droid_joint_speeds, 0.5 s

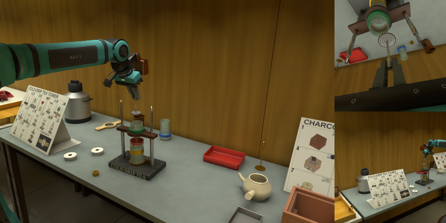R joints 12 -15 104 0 62 1, 595 -119 324, 47 -11 -88, 23 97 0, 12. Base. Camera -334 -632 610, 88 35 -32, 37 -93 1

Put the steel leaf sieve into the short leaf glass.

[0.03, -0.02, 0.09, 0.02, -0.08, -0.02, 1.00, 0.000, 0.000, 0.000]
